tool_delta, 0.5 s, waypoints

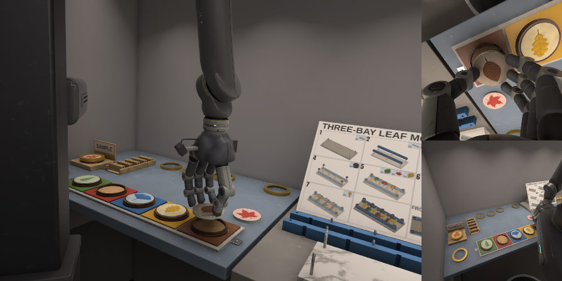R 17 281 683, -1 100 0, -54 0 84, 50, tips 0 -35 175, 30 32 177, 0 39 178, -30 31 177. Base. Camera 358, 1 19 98, 100 -7 0

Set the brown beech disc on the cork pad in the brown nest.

R500491516501500504485t500513497i500496499m500489498r500498499 B500500500
